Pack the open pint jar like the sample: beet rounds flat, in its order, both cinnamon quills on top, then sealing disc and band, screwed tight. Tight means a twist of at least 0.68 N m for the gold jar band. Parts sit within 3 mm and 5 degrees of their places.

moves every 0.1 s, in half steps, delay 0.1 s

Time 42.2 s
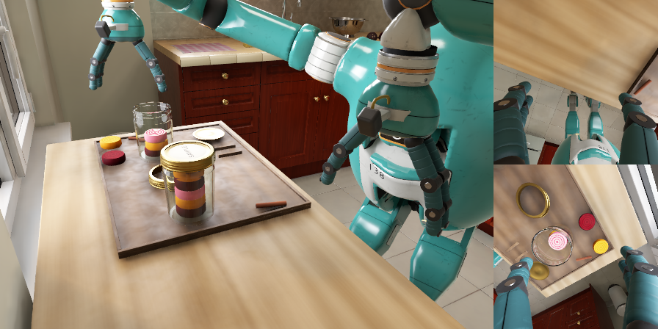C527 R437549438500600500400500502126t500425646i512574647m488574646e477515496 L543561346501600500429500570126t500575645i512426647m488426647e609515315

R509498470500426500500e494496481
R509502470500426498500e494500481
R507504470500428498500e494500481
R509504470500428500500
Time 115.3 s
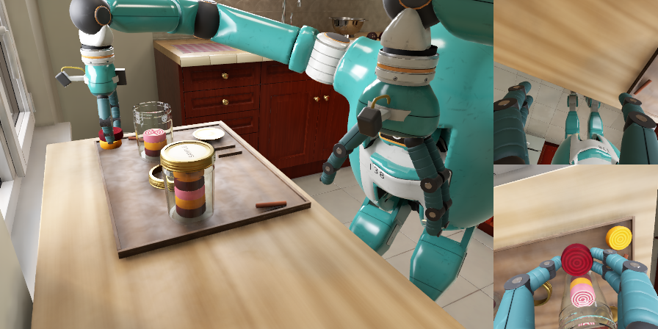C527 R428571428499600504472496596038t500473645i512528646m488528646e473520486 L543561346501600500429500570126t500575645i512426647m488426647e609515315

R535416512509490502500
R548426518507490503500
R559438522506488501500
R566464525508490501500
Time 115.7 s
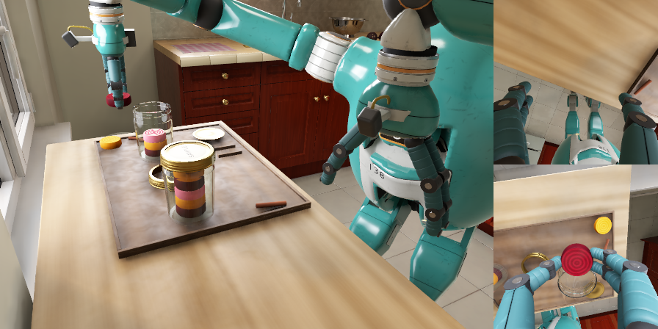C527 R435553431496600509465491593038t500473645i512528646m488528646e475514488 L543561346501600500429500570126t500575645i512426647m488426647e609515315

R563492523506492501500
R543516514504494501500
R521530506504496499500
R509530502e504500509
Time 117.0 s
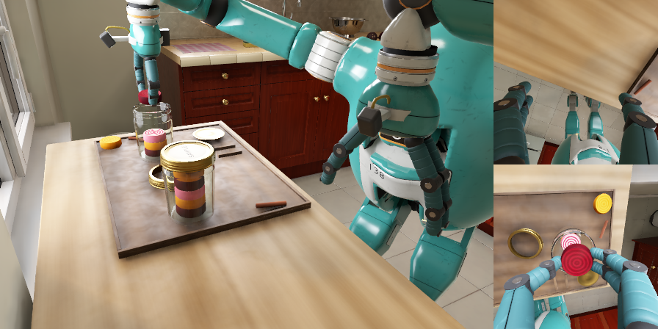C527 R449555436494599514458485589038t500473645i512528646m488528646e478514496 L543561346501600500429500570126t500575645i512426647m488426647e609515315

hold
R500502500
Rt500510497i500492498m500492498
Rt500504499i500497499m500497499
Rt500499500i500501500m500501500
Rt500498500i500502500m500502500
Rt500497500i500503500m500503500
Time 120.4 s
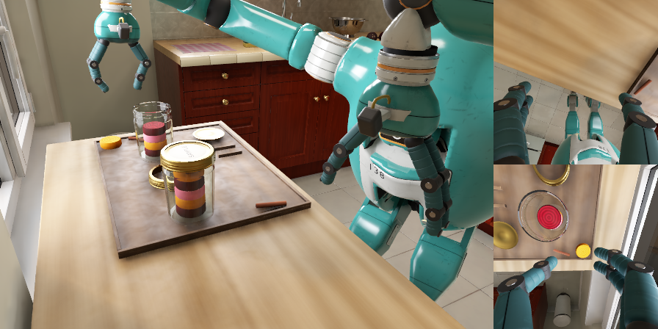C527 R430551444494600495418492443054t500464645i512536647m488535646e479516502 L543561346501600500429500570126t500575645i512426647m488426647e609515315

R476516513502430498500
R477518510502432498500
R477520510502432500500
R479524510504430499500
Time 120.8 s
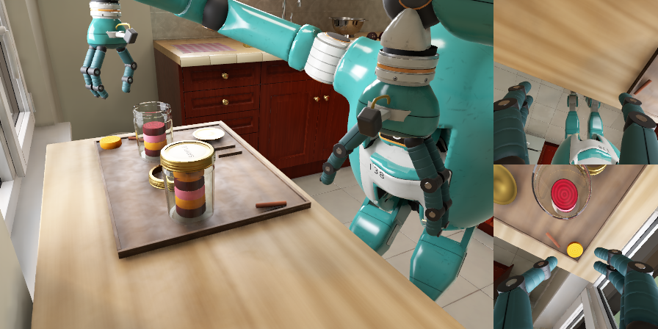C527 R425555447498600494458493410054t500464645i512536647m488535646e478517500 L543561346501600500429500570126t500575645i512426647m488426647e609515315

R481524508504430499500e495500487
R483524507502432502500
R485526507502430502500
R487530506502430502500
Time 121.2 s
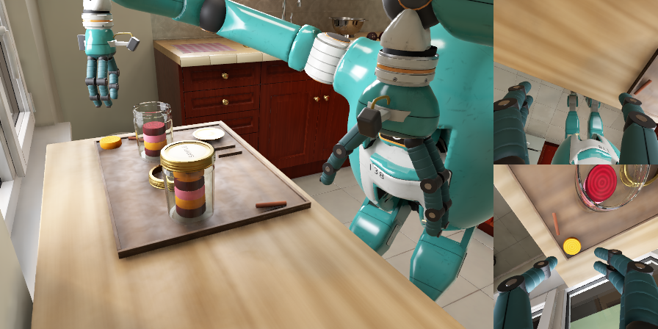C527 R421560448500600495509495401054t500464645i512536647m488535646e477518498 L543561346501600500429500570126t500575645i512426647m488426647e609515315

R489530504502432502500
R491530504504432501500
R492530503504430501500
R494530503502430502500
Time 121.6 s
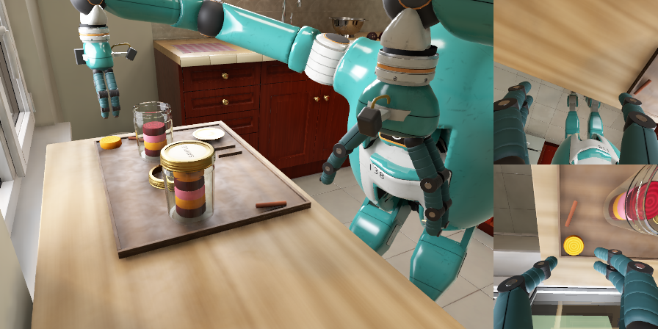C527 R418567449501600498558498419054t500464645i512536647m488535646e476520496 L543561346501600500429500570126t500575645i512426647m488426647e609515315

R496530501500432502500
R498530500500434502500
R498528500502440502500
R498526502502450502500e500500502
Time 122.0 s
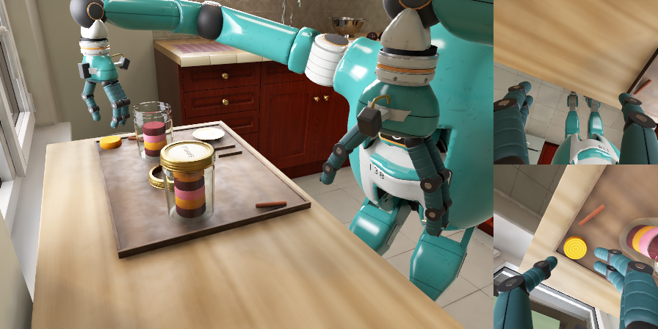C527 R418574450500600500590499457054t500464645i512536647m488535646e475522497 L543561346501600500429500570126t500575645i512426647m488426647e609515315

R500522500500470500500
R500514500
R500510500
R500506500
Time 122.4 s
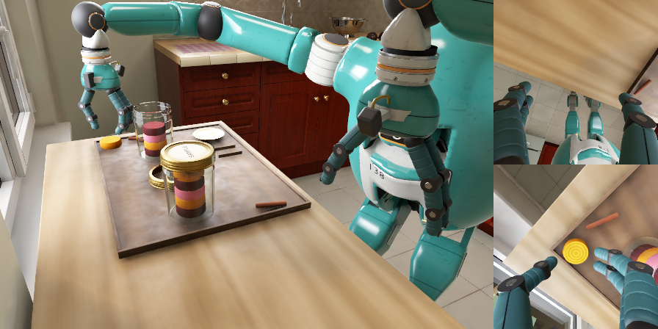C527 R417578450500600500597500475054t500464645i512536647m488535646e475522497 L543561346501600500429500570126t500575645i512426647m488426647e609515315

hold
hold
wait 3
R500510500
R502518498
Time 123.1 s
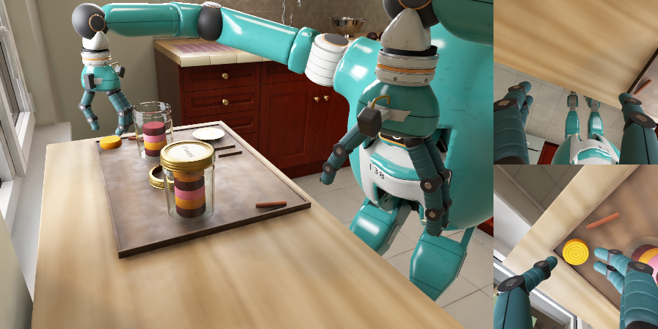C527 R417579450500600500597500474054t500464645i512536647m488535646e475523497 L543561346501600500429500570126t500575645i512426647m488426647e609515315

R502524498
R500524498t500503500i500497500m500497500
R500520500t500504500
R500512500t500503500
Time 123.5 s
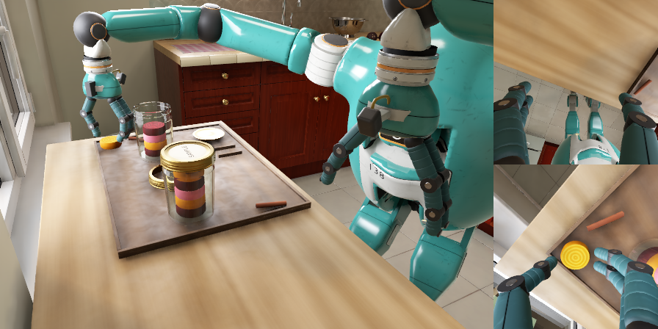C527 R418583450500600500597500474054t500464645i512535647m488535646e475524497 L543561346501600500429500570126t500575645i512426647m488426647e609515315

Rt500505499i500496499m500496499
Rt500499500i500499500m500499500
Rt500502500i500498500m500498500
Rt500503500i500498500m500498500
Rt500501500i500498500m500499500
R504500499t500503500i500497500m500498500
R510500498t500499500i500500501m500500501
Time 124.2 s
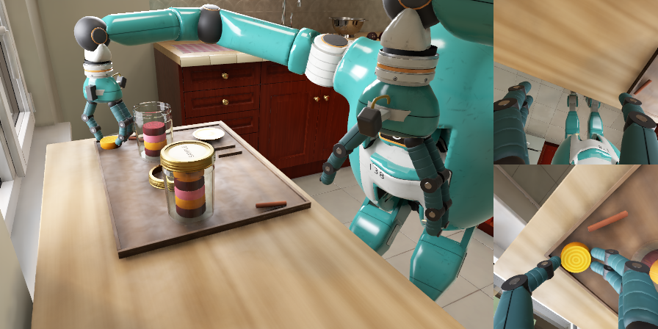C527 R418585450500600500597500474043t500469645i512530646m488530646e475524497 L543561346501600500429500570126t500575645i512426647m488426647e609515315

R516500497
R518500497i500501500
R516500497
R512500498
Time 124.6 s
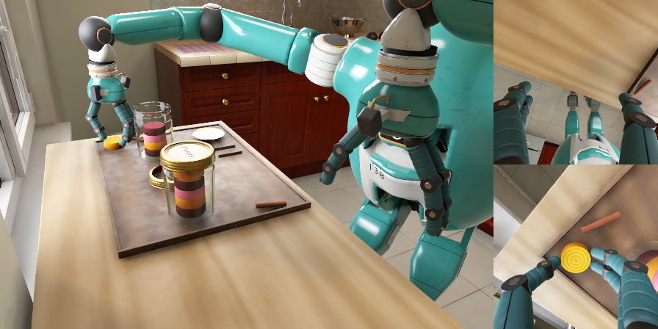C527 R421585449500600500597500474044t500469645i512530647m488530647e476524499 L543561346501600500429500570126t500575645i512426647m488426647e609515315

R506500499
Rt500496500i500504500m500504499
Rt500495500i500505500m500505499
R498500500
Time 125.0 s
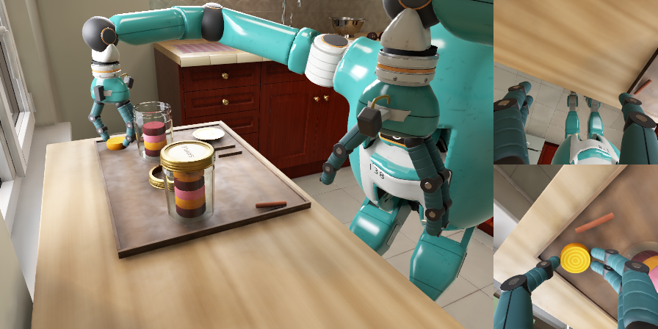C527 R422585449500600500597500474047t500467645i512532646m488532647e476523500 L543561346501600500429500570126t500575645i512426647m488426647e609515315

R498494500m500503500
R500486500
hold
R500496500
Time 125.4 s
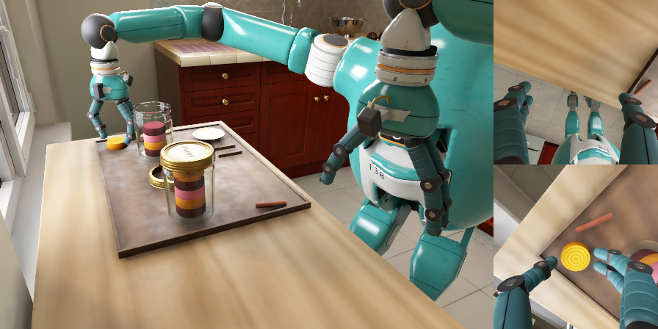C527 R422583449500600500597500474054t500464645i512535646m488535646e476523500 L543561346501600500429500570126t500575645i512426647m488426647e609515315

hold
hold
R500486500t500497500i500503500m500503500
R500474500
R500480500
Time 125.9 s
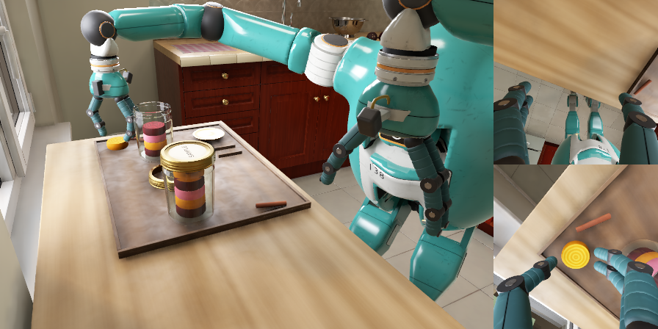C527 R422581449500600500597500474056t500463645i512536646m488536646e476523500 L543561346501600500429500570126t500575645i512426647m488426647e609515315

R500490500
R500498500
R500504500
hold
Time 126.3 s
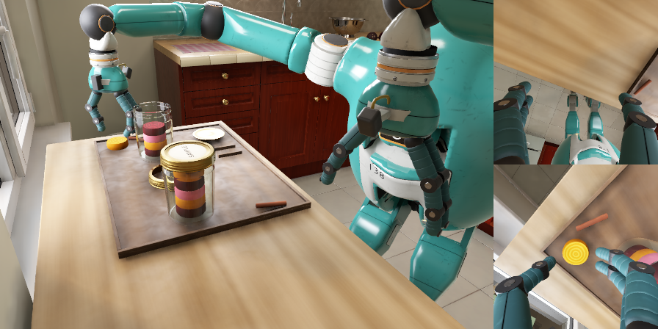C527 R422579449500600500597500474059t500461645i512537646m488538646e477522500 L543561346501600500429500570126t500575645i512426647m488426647e609515315

hold
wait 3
R500512498500510502500
R500522498500520502500
R500528500500518500500
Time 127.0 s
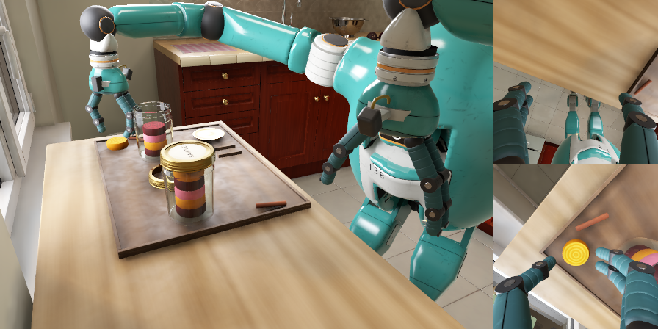C527 R422580449500600500596500472059t500461645i512537646m488538646e477523500 L543561346501600500429500570126t500575645i512426647m488426647e609515315

R498530498500512500500t500504500i500496500m500496500
R500524500500506500500i500497500m500497500
R500514500t500512499i500491499m500491499
R500506500t500502500i500498500m500498500
